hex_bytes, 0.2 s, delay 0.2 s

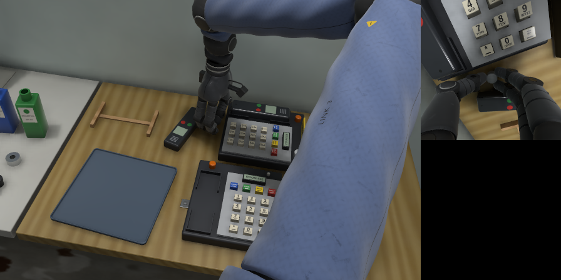R 55 778 838, 1 100 -1, -55 0 -83, 14, tips 0 -20 177, 15 16 178, -15 17 178. Base. Camera 806, 4 71 70, 100 -6 0

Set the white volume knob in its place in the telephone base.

8D684D6A38027F797CFF08008008008008008008008008008007FE7FD
